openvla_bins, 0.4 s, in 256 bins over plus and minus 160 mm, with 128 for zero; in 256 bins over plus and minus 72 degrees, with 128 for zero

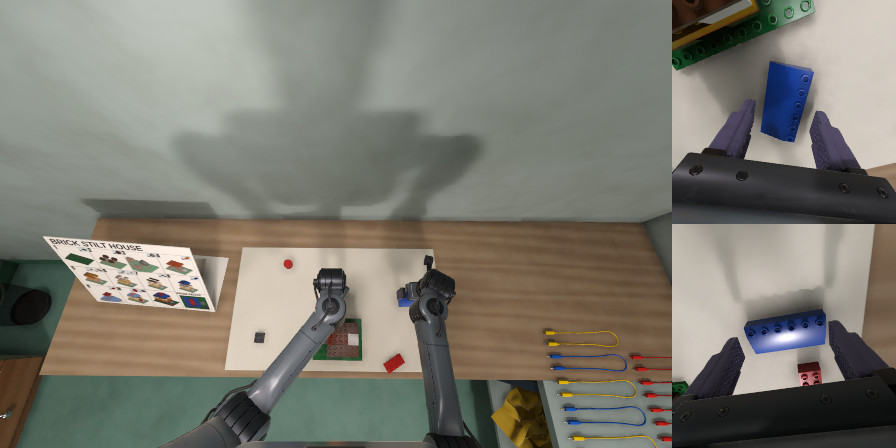R 263 238 882, -1 37 93, 100 -2 2, 94. L -11 229 887, 0 37 93, -85 -48 20, 62. Base. Head 0 68. Camera 1765, 0 -37 -93

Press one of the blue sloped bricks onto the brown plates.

129 128 129 127 129 129 254 128 128 128 128 128 128 168 128 128 128 128 128
